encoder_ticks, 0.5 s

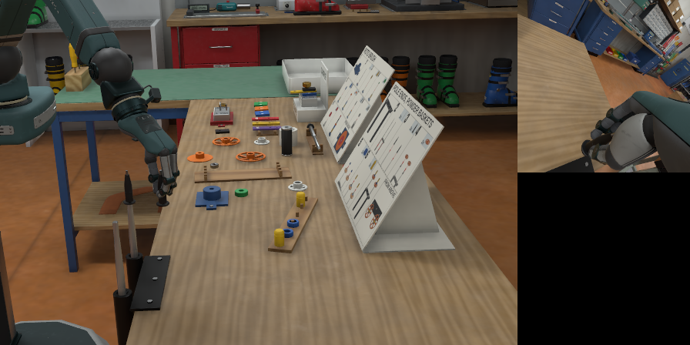R joints 50 38 91 14 0, 493 -487 191, 1 0 -100, 64 -77 0, 6, tips 14 34 124, 24 55 126, 6 55 125. Torso joints 618. Base. Camera 644 -1673 631, 2 94 -33, 100 -3 -2
2613,2483,3084,2202,2054,6,14,34,124,24,55,126,6,55,125,618,0,0,2048

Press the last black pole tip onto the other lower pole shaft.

2711,2480,3030,2259,2050,0,16,46,121,22,48,123,6,51,123,618,0,0,2048
